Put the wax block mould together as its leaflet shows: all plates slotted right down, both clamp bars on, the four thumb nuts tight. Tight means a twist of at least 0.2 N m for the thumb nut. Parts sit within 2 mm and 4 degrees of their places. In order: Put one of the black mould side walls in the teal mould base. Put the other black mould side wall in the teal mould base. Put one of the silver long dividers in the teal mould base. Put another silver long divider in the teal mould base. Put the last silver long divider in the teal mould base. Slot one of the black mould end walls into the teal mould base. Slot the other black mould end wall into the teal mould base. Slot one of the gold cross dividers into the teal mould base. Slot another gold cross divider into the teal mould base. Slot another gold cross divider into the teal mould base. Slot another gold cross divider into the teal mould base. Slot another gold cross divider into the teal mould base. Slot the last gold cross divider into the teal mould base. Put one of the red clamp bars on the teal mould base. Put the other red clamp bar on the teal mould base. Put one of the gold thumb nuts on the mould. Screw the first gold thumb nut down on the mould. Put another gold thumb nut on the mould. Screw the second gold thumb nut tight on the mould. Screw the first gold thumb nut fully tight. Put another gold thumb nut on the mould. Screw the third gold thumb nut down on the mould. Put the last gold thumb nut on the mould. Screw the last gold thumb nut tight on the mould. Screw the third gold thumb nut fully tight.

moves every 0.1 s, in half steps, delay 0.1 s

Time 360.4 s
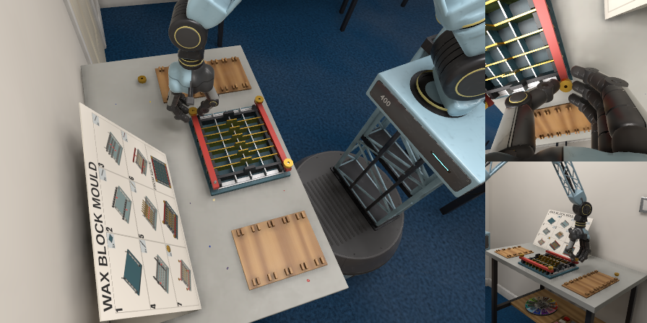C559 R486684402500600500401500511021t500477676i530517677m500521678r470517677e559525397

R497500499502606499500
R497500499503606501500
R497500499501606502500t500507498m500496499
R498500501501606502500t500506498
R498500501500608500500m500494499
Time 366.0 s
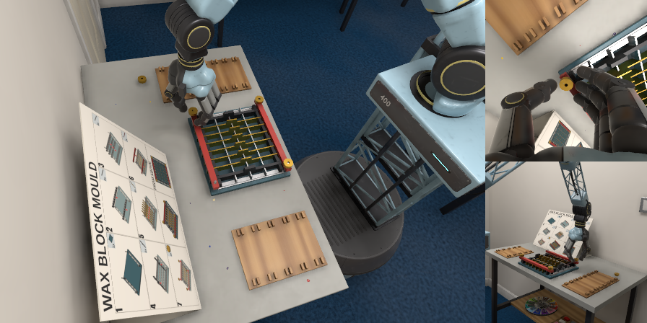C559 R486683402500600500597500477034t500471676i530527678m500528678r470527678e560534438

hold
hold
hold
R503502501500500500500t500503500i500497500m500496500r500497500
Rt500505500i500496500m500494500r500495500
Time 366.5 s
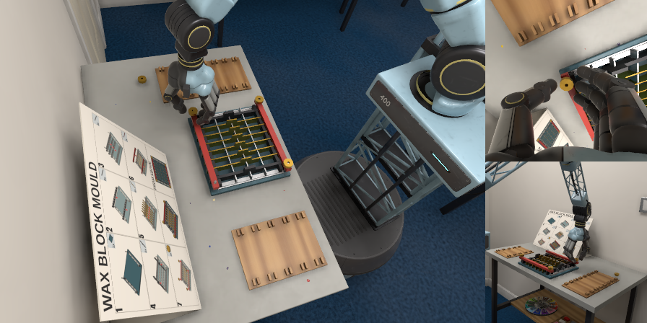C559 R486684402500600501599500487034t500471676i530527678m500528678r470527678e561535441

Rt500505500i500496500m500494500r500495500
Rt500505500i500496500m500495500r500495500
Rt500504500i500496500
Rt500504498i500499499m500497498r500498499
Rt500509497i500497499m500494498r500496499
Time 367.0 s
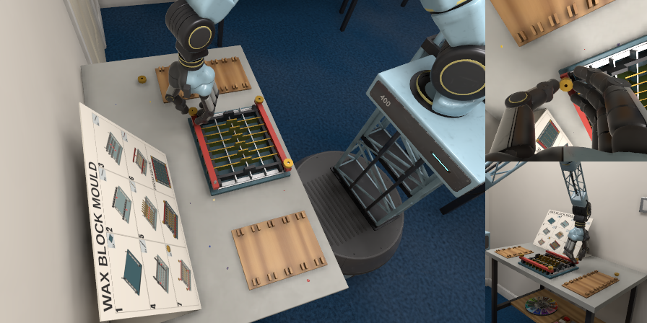C559 R486684402500600501599500487023t500476676i530521678m500522679r470521678e561535441

R502500499500506500500t500511495i500497498m500493497r500496498
R502500499500540500500t500510496i500497499
R502500499500576500500t500510497i500497500m500492498r500497499
R501500497500596500500t500510497i500498500
R504500499500600500500
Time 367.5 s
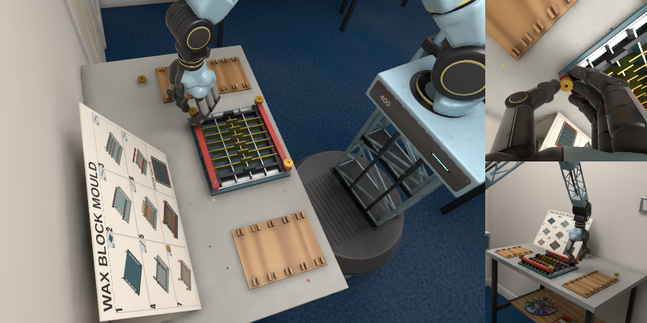C559 R486684402500600500587500452021t500478675i530518676m500521678r470516676e560534437

R501500497500602500500m500492498
R497500492501602502500t500509497e498484450
R490500489501604502500
R486500490501606504500t500505499m500492498r500501501
R481500494501610504500t500503500i500501501m500494499
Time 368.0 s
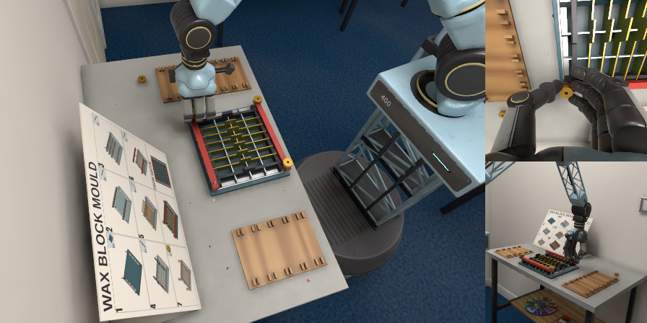C559 R488684402502600500513500401013t500482674i530517676m500518677r470517677e560529425

R486502496501610504500t500501500r500500501
R485500501501608504500t500501500i500502501m500498500r500501501
R487502505501608502500t500500499
R491502505501608502500t500499500i500502500m500497499r500502500
R494502508503608501500
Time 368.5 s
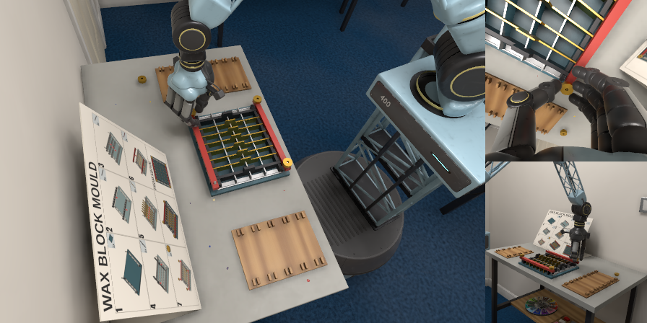C559 R486684401500600500424500435020t500480675i530519677m500522679r470517678e559525410

R498502507502608499500
R498502507502608499500t500502499m500493498
R501502504500608500500t500504499i500499500m500491498r500498500
R503500501500606500500t500505499i500498500
R503500501502606499500
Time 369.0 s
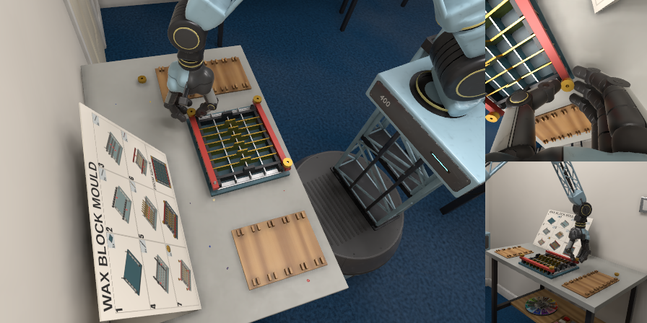C559 R486684402500600500404500528021t500479675i530520677m500523679r470518678e558525396

R503502501502608499500t500504499i500499500m500492498
R503500501502608499500t500503499i500501500m500493498r500501500
R501500504500606500500t500502499m500494498
R495502498501606502500t500502499r500502500
R488502496503608503500m500500499
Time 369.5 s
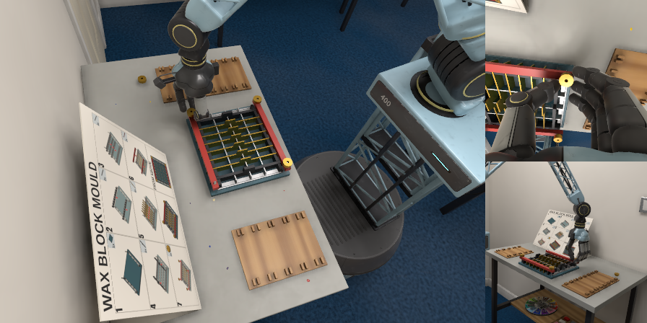C559 R488684403501600500469501595018t500477676i530519677m500518678r470517678e558526382

R482500496503610503500t500501500i500500501m500502501r500502501
R480500496501610504500m500502501e494518447
R484502503501608504500t500499501r500501500e496520451
R494502508503606501500e495522449
R498502507502604499500t500505499
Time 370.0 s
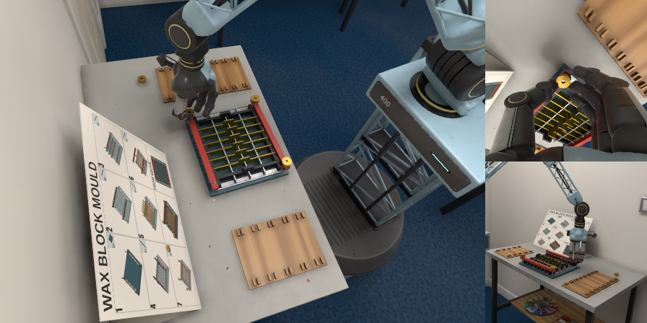C559 R486684401500600499561501579024t500472677i530520678m500520678r470519678e557530367

R499502509502602499500t500508498
R501502510502602499500t500510498
R503502509502600499500t500512497
R506502504502570499500t500514496
R507502502500530500500t500515496
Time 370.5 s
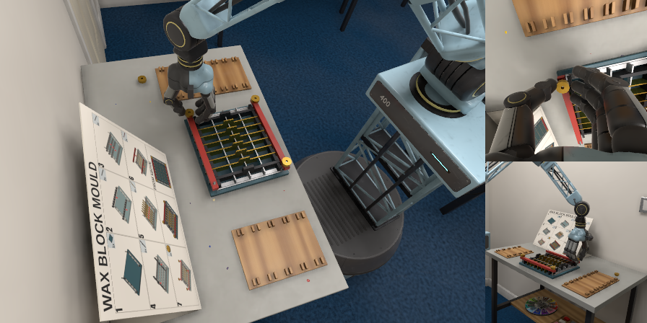C559 R485684402500600500600500500025t500471678i530520678m500520678r470520678e556536354

Rt500516496
Rt500517495
Rt500517495
Rt500516494i500501500m500501500r500501500
Rt500513494i500504500m500504500r500504500
Rt500509494i500508500m500508500r500508500
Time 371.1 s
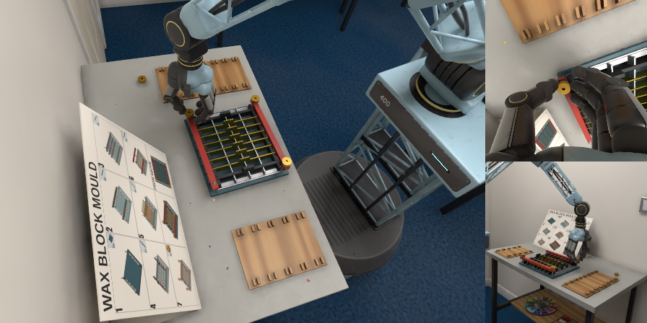C559 R485684402499600500600501494023t500474677i530520678m500520678r470520678e556537353

Rt500508494
hold
R508498497502472499500t500509496
R506498498502432499500
R506496498499408498500
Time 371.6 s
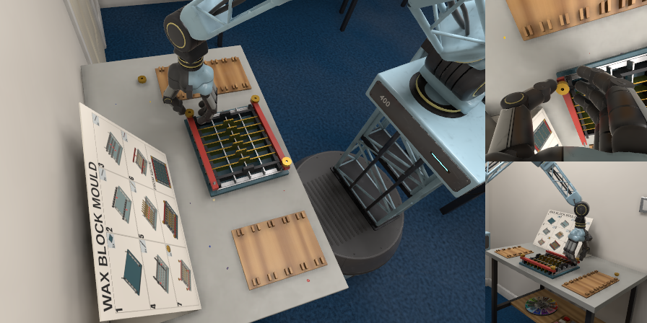C559 R485684402499600501600501508034t500471675i530527678m500527678r470527678e556537353

R506496500499400498500
R508498499500398500500t500510497
R509498501500398500500
R506498504500398500500
R503498503499396498500t500510497
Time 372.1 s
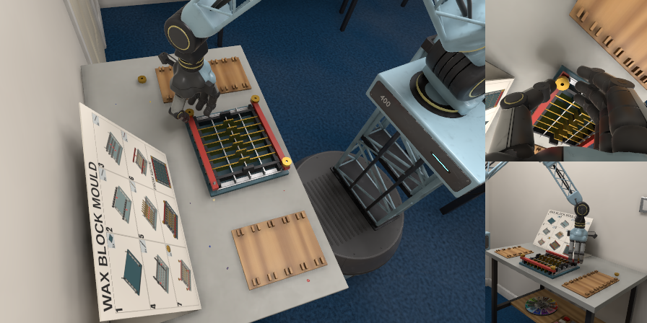C559 R486684401500600501554499584034t500471675i530528678m500527678r470528678e557531365

R503498503499394498500
R508500504499392498500t500509498
R516500503499390498500
R518500504499390498500
R509500501499390498500t500501500
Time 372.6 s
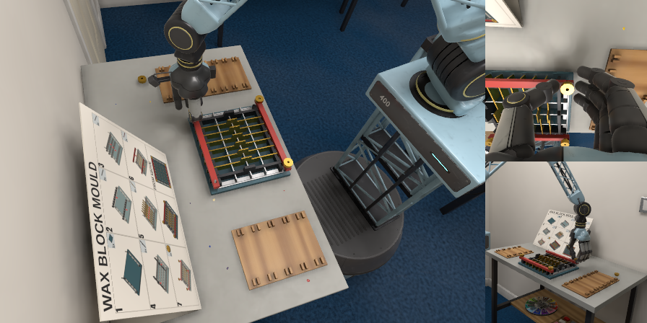C559 R486684402499600501461499592027t500477674i530528678m500528678r470528678e558527379

R500500500499392498500t500497501
R497500499499394498500t500496501
R500498500500394500500t500495502
R500500500500394500500t500495501
R500500500500396500500t500496501
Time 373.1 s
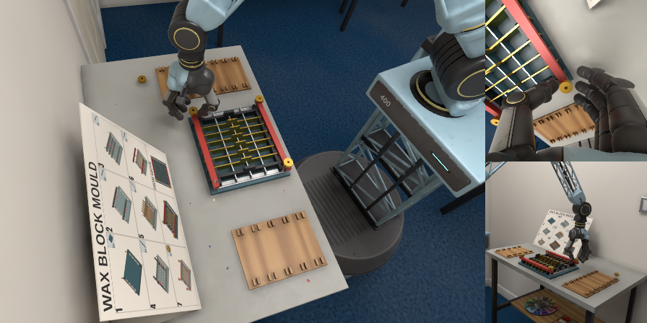C559 R486684402500600501401499517031t500474675i530528678m500528678r470528678e559525394

R500500500499396498500
R500500500499396498500
R500500500498396501500
R502500499498394501500
R502500499500394500500
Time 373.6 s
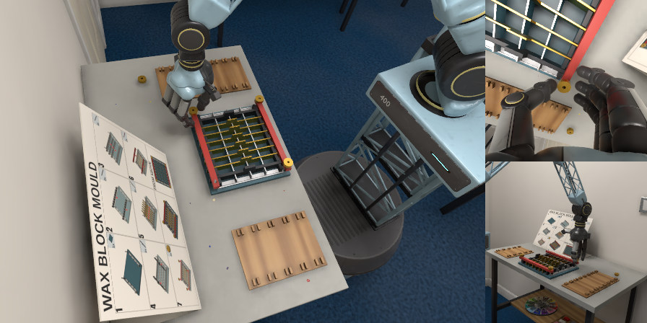C559 R486684402499600500431500427034t500471676i530528678m500528678r470528678e559525407

R502502499499396498500
R508502499499394498500i500488497
R517502500501392496500i500479496
R524504502502390495500i500474495
R519504506503390497500i500473494e502518563
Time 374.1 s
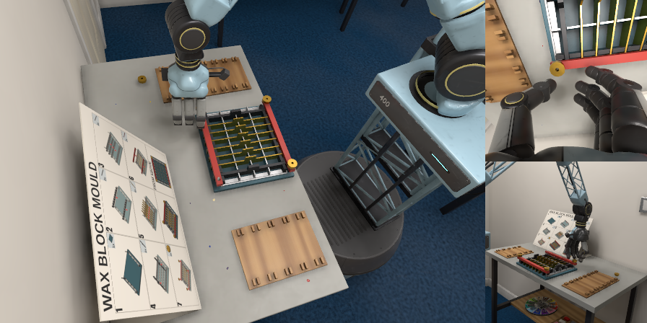C559 R484684400498600500519500402035t500470676i530540680m500528678r470528678e559528421

R516504509501390497500i500478494e503520564
R508500506499394498500i500495499e504522560
R501500497499398498500i500506502
R499502504502400499500i500504501
R499504511500406500500i500499500
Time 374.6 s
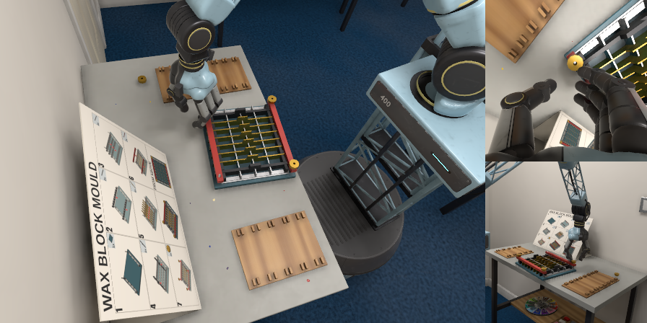C559 R486684400500600500591500460035t500470676i530531678m500528678r470528678e560533436

R498502511500438500500i500491499
R493502511500474500500i500481498
R491502505i500474496
Ri500470495
Ri500466493
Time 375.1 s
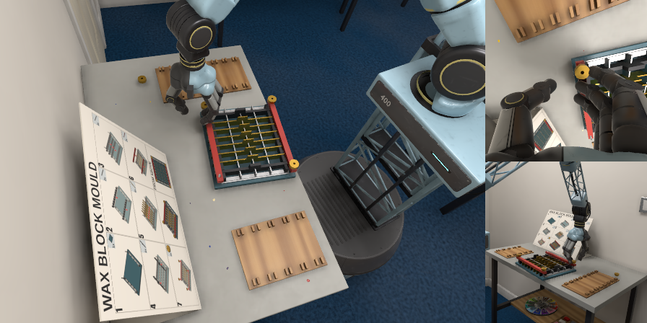C559 R487684402501600501600499494035t500470676i530547681m500528678r470528678e561536442

Ri500463492
Ri500467493m500499500
R505502515t500504500i500492497m500496500r500497500
R532504538t500505500i500497498m500495500r500496500
R537504540t500505500i500500498m500495500r500496500
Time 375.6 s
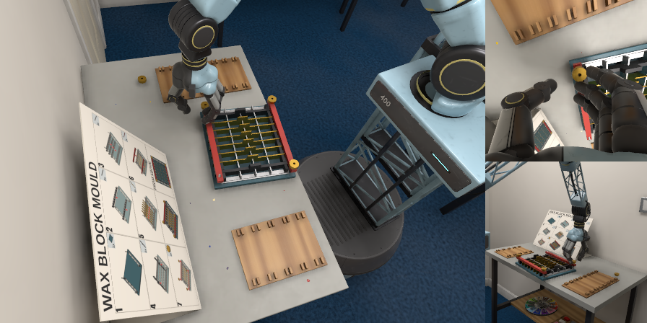C559 R489684404501600501600499495030t500472676i530540679m500525678r470526678e562536443

R524504528t500505500i500504500m500496500r500496500
Rt500504500m500499500r500496500
Rt500501499i500498500m500498499r500501500
R499504503t500505498i500495499m500495498r500499500
Rt500509496i500492499m500492497r500497499
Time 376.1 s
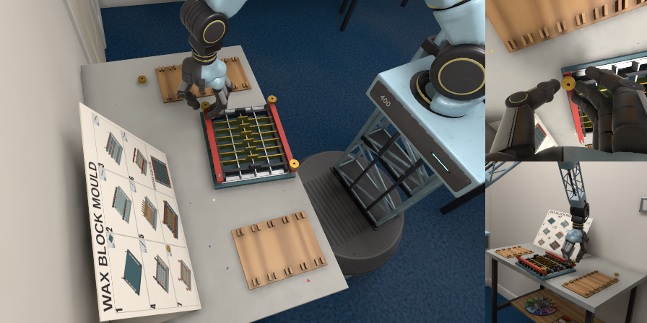C559 R493684407500600500600500496025t500477675i530542678m500525679r470522677e566533446

R499502503501526502500t500512496i500492499m500491498r500495499
R499502503501564502500m500491498
R500502500502592499500t500510496i500496499m500489497r500496499
R502502499502602499500t500510497i500497500m500488497r500497500
R502502499500604500500i500497500r500497500
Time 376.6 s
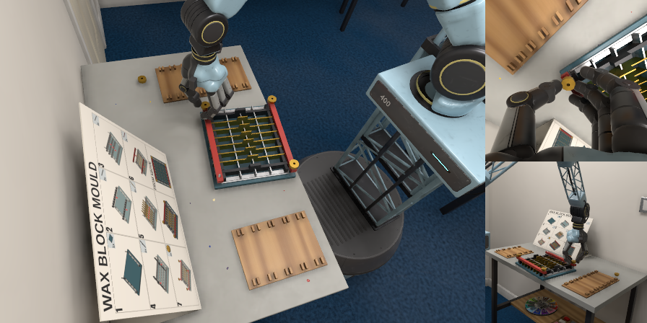C559 R493684408500600500587500450020t500481674i530533677m500524678r470516676e565530440

R501502496501604502500
R494502489501606502500t500512496i500499500e494484447
R487502486501608502500t500512496i500499500m500485496r500499500
R483500489501610504500t500512496i500499500r500499500
R480500492501612504500r500498500
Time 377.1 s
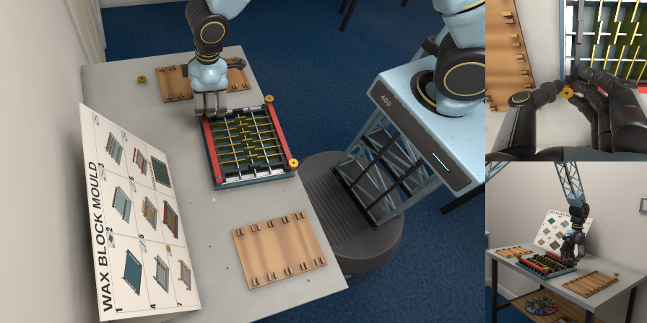C559 R496685408502600500512500401015t500484674i530530677m500522678r470517677e564526427

R478502499501614504500t500507498i500499500m500495500
R480500505501612504500t500505498i500500501m500496500r500496499
R482502508503612503500t500503499i500501500m500497500r500497499
R484502514503612501500t500502499i500502500m500497500r500498499
R486502520503612501500t500501500i500504500m500497500
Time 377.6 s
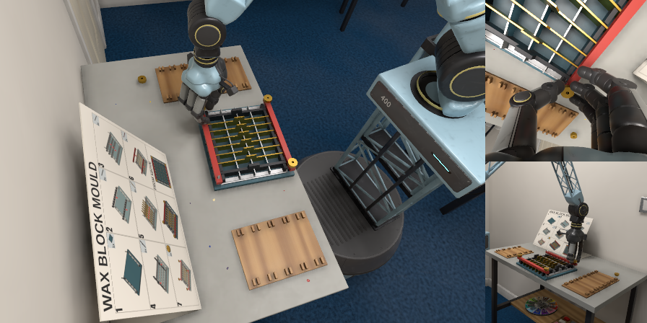C559 R495684405501600499423500436009t500485674i530529677m500518677r470518678e563522412

R489504523503612501500t500499500i500503501m500497500r500499500
R493504522503612501500
R497502516503612501500t500501500
R499502511502610499500
R501502510502610499500t500503499r500499500
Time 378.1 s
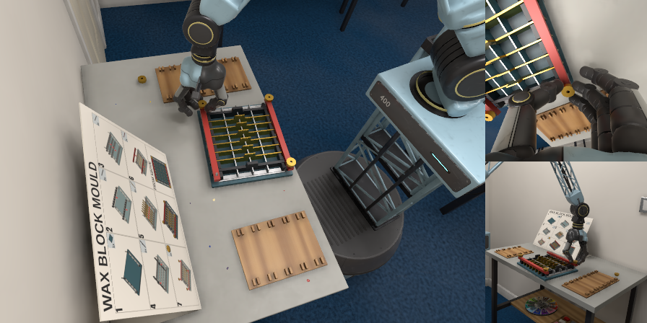C559 R493684407499600500404499529017t500483675i530533678m500522679r470517678e562522398

R504502505502610499500m500491498
R506502504502610499500
R502502499500610500500i500499500m500488497r500499499
R494502494501610502500t500508497r500498499
R487502492503610501500m500489497
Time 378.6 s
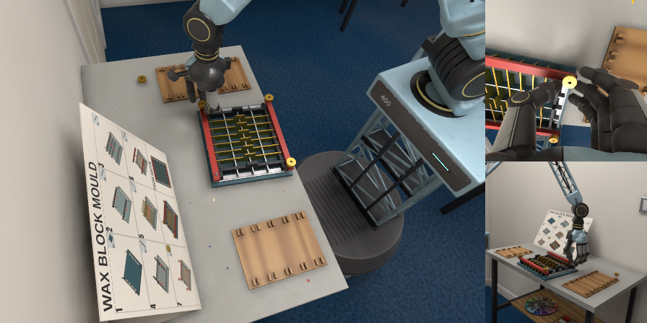C559 R496684409501600500472501596020t500480675i530532678m500523679r470516677e560524385

R481500494503610503500t500507498
R478498499503610503500t500493502i500499500m500503500r500505501
R480500503502610506500t500487504i500488500r500505501
R487502506503608503500t500487504m500504501r500504501
R492504507503606501500t500490504
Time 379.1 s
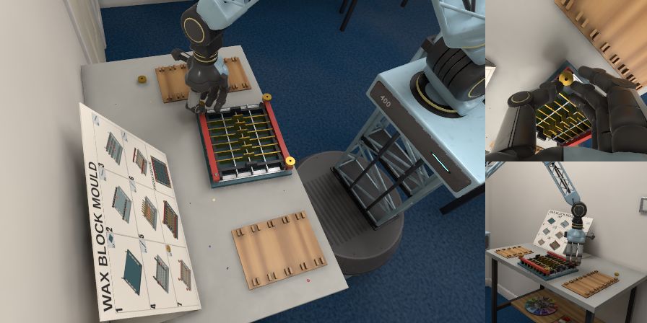C559 R494684407500600500563500577015t500481674i530526678m500519678r470519678e559527370

R491504505503604501500t500493503i500496500
R494504506502604499500
R499498503501598502500t500501500e495524455
R499500503501568502500t500505499
Rt500507498
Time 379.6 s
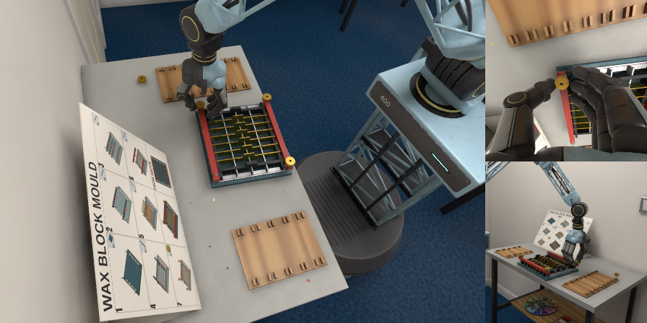C559 R493685407500600500600500500027t500469678i530520678m500519678r470519678e558534356

R501500504502508499500t500509498
Rt500511497
Rt500512497
Rt500511496i500502500m500503500r500503500
Rt500508496i500506500m500506500r500506500
Rt500504496i500509500m500509500r500509500
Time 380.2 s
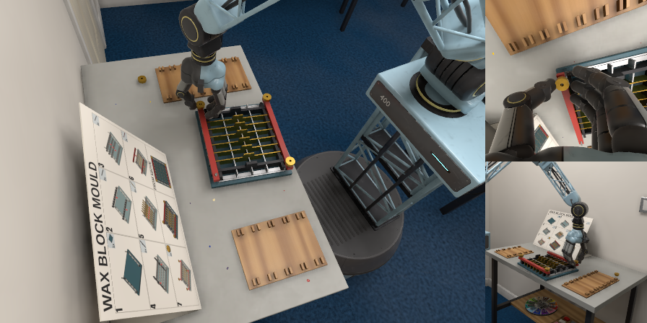C559 R493685408500600501600500494026t500470678i530520678m500520678r470520678e557535354

Rt500500496i500511500m500511500r500511500
Rt500499497i500509500m500509500r500509500
Rt500500497
Rt500500498
Rt500501499
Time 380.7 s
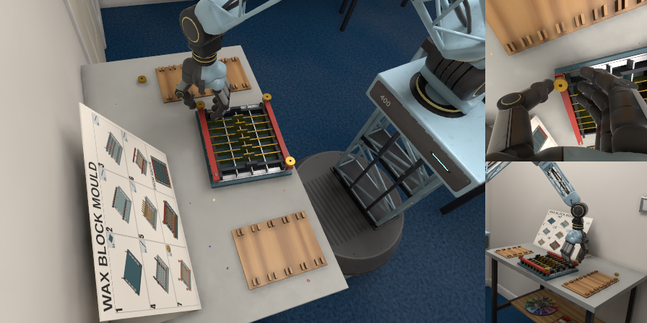C559 R494685408500600501600500494044t500466675i530533678m500533678r470533678e557535354

Rt500501500
hold
Rt500501501
Rt500500501
Rt500500501
R498492501t500498501i500497500m500497500r500498500
R495474504t500498501i500495500m500495500r500495500
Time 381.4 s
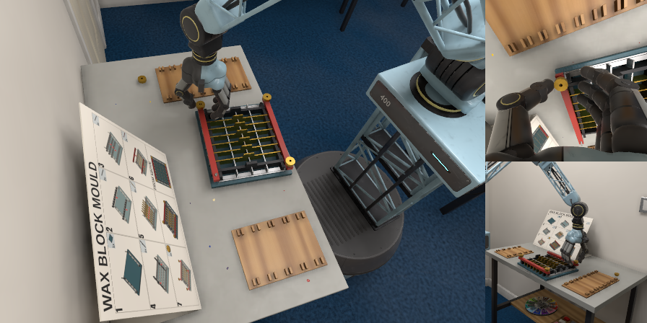C559 R493685408500600501600500493045t500465675i530534678m500533678r470533678e558535354

R486462509500490500500m500495500
R471466521500464500500t500500501i500501500m500499500r500501500
R454476533500440500500t500506499i500499500m500499500r500499500
R437488543500424500500t500502500i500498500m500498500r500498500
R430496547500418500500t500505500m500498500
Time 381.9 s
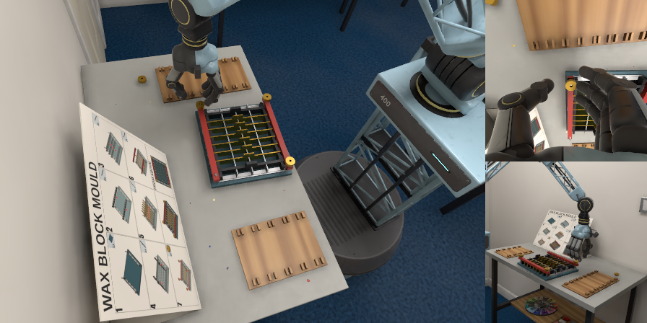C559 R486677413500600501597500524040t500466676i530530678m500529678r470530678e558532359

R428500550498416501500t500503500m500498500r500499500
R428500550498414501500t500501500m500499500
R428500550500414500500t500502500m500501500r500499500
R426500549501414502500t500505499i500498500m500498500r500498500
R428500548499414503500t500501500i500499500m500501500r500500501
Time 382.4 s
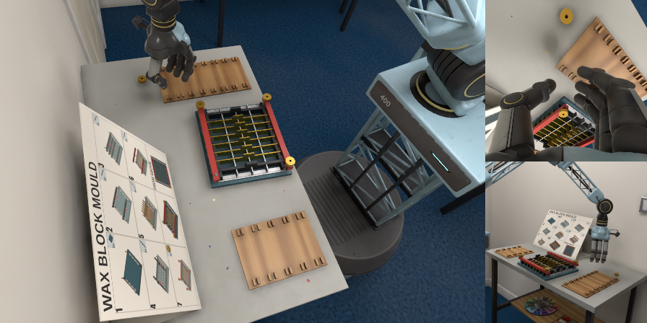C559 R466677426501600501550499587035t500469676i530528678m500527678r470528678e548538378

R428500550498416501500
R428500550498416501500i500501500m500501500
R433502546499420503500r500500499
R445508538499432503500
R460518526501450502500
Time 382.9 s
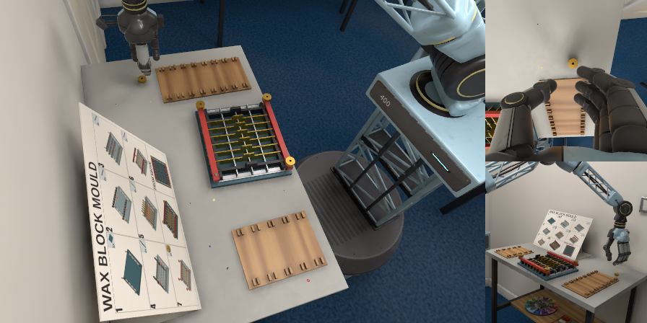C559 R448677439501600500475500597034t500470676i530527678m500528678r470528678e539548397

R479538513501474502500
R491546505
R498540501
R500528500
R502516499
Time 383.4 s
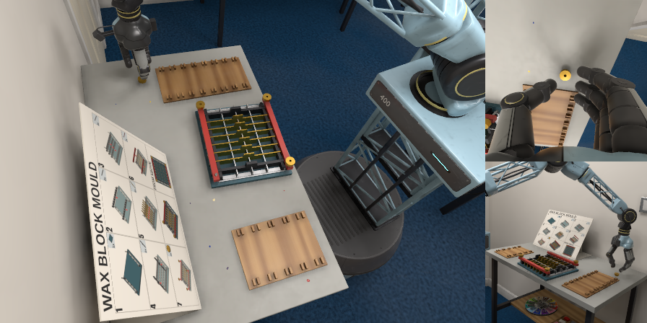C559 R443686442500600500459500591034t500470676i530528678m500528678r470528678e534557403

R500510500
R500506500
hold
hold
R499516498
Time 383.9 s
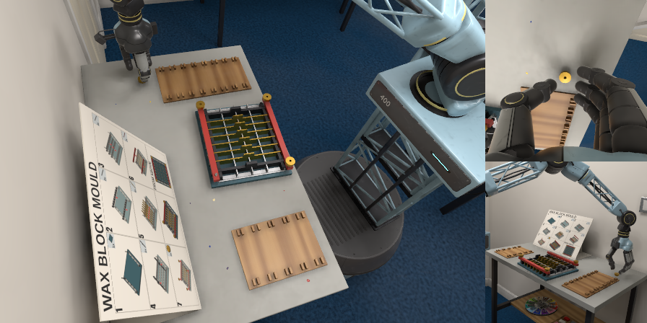C559 R443688442500600500459500591034t500470676i530528678m500528678r470528678e534558403

R499534498
R501540497
R501532497
R499518498
hold
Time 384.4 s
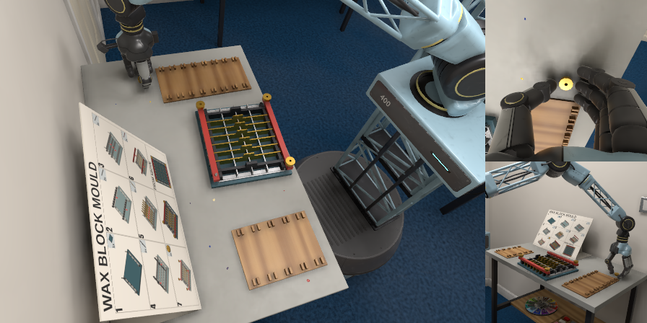C559 R443696442500600500459500591034t500470676i530528678m500527678r470528678e532562403

hold
Rt500503500i500497500m500497500r500498500
Rt500504500i500496500m500496500r500496500
hold
Rt500504500i500496500m500496500r500496500
Rt500504500i500496500m500496500r500496500
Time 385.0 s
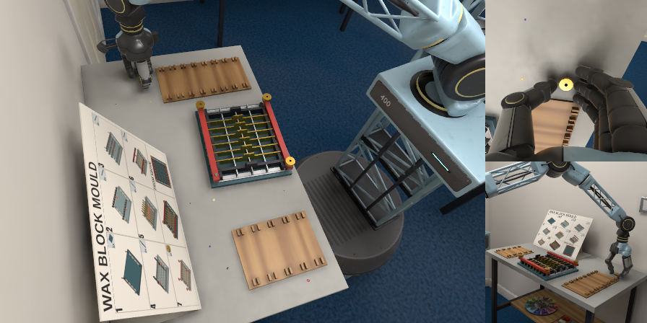C559 R443696442500600500459500591030t500472676i530524678m500524678r470525678e532562404

Rt500504500i500496500m500496500r500496500
Rt500505500r500496500
hold
Rt500505500m500501500
R501506502t500503499m500499500
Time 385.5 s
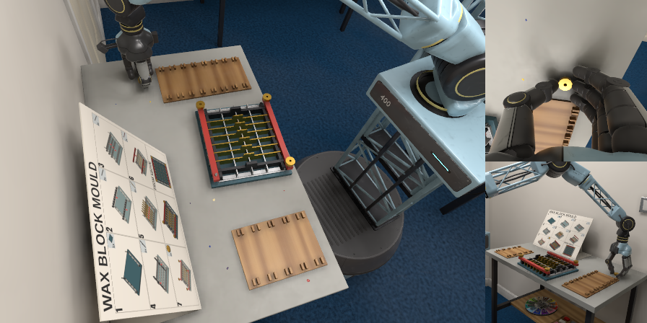C559 R443696441500600500459500591024t500474676i530520678m500521678r470519678e532562404

Rt500508497i500497499m500496499r500498499
R501504502t500513495i500494498m500492497r500495498
R500486500
R500462500t500511496i500495499m500491498r500496499
R502434499t500509497m500489497
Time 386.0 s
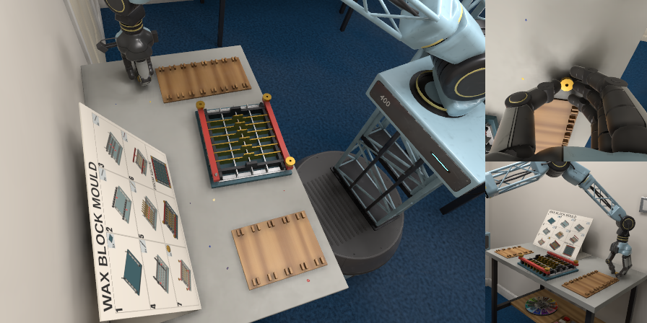C559 R443694442500600500459500591020t500479674i530514676m500523678r470515676e532562404

R504420494500496500500t500507498m500487496
R514430478500478500500
R526448459500458500500t500505499i500501501
R541472440501436497500t500505499m500489497r500500501
R551488426501420497500t500505499m500490498r500501501
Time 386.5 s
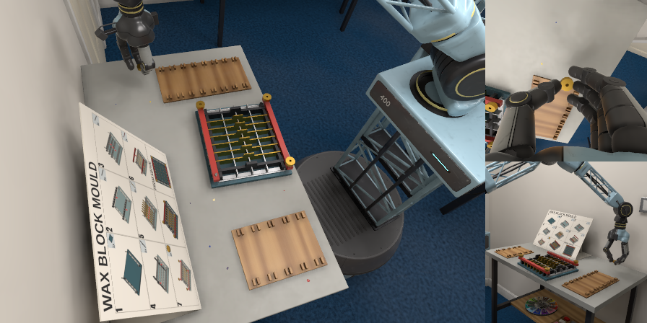C559 R447677436499600500441499580020t500479675i530513676m500522678r470513676e539549401

R554500418499414498500t500504499i500501500m500491498
R554500418500414500500
R554498418499414498500t500502500i500502501m500492498r500502501
R554498418499414498500m500493498
R555500420499414498500t500501500
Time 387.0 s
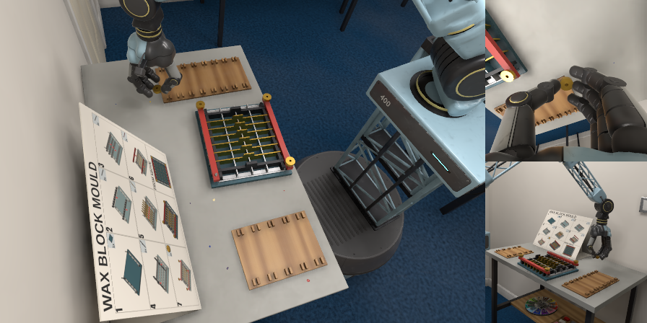C559 R461677414499600501401499513021t500477676i530515677m500522679r470515677e549535398

R555500420499414498500i500502500m500494498r500502500
R554500418499414498500t500501499m500495498
R554500418499414498500
R553498420499414498500
R553498420499414498500t500504499i500499500m500494498
